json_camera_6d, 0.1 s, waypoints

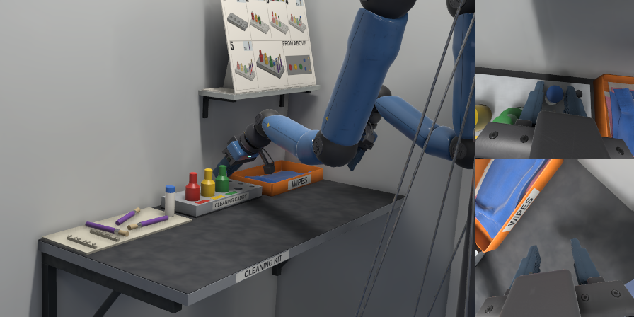R 309 13 2033, -37 82 44, 91 22 36, 50. L -41 38 1959, -56 58 59, 66 -13 74, 34. Base. Camera 517, 5 -98 -21
{"right": {"position": [0.309, 0.013, 2.033], "rotation": [-0.197, -0.536, 0.821, 0.908, 0.216, 0.358], "gripper": 0.050}, "left": {"position": [-0.041, 0.038, 1.959], "rotation": [-0.508, -0.803, 0.312, 0.656, -0.125, 0.744], "gripper": 0.034}, "base": [0.000, 0.000, 0.000]}

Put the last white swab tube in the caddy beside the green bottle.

{"right": {"position": [0.309, 0.012, 2.032], "rotation": [-0.192, -0.531, 0.825, 0.911, 0.215, 0.351], "gripper": 0.050}, "left": {"position": [-0.031, 0.021, 1.945], "rotation": [-0.509, -0.800, 0.318, 0.660, -0.126, 0.740], "gripper": 0.037}, "base": [0.000, 0.000, 0.000]}
